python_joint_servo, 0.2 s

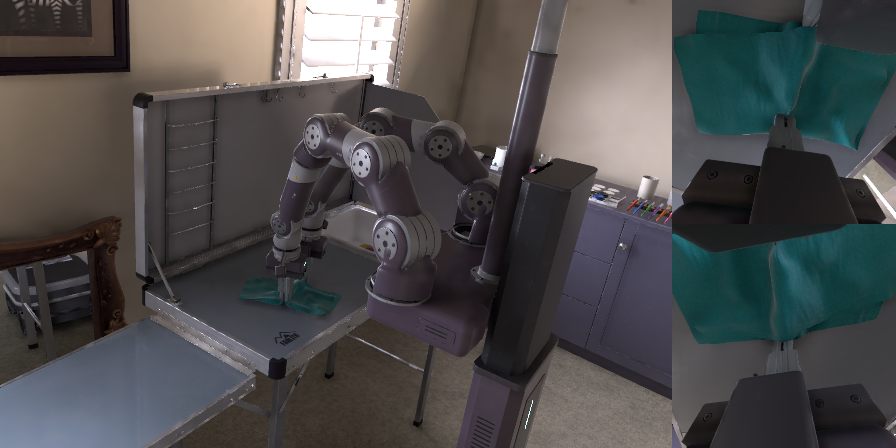R joints -16 46 30 78 0 27 -96, 475 -70 813, 0 0 -100, 93 37 0, 1. L joints -16 38 36 86 25 17 -78, 442 51 816, 4 -14 -99, -94 -34 1, 2. Torso joints 723. Base. Camera -388 1137 1580, 50 -78 -37, -81 -58 11
right.servo_j([-0.280, 0.797, 0.522, 1.354, -0.001, 0.465, -1.668])
right.gripper.move(0.001)
left.servo_j([-0.280, 0.668, 0.632, 1.493, 0.437, 0.295, -1.359])
left.gripper.move(0.002)
torso.move(0.723)
base.move(0.000, 0.000, 0.000)

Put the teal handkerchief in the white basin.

right.servo_j([-0.279, 0.771, 0.514, 1.367, 0.001, 0.491, -1.671])
right.gripper.move(0.002)
left.servo_j([-0.280, 0.642, 0.615, 1.517, 0.409, 0.313, -1.329])
left.gripper.move(0.000)
